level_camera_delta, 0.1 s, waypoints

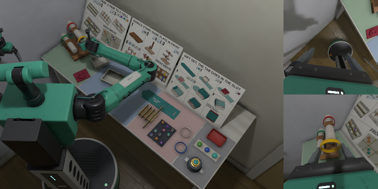R -403 1282 1236, -51 49 71, 82 2 58, 69. L -777 1159 980, 0 100 0, 100 0 -2, 110. Base. Camera 1456, -1 85 53, 100 1 0

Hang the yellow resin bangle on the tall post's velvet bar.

R497500507500500500491 L499500500 B500500500
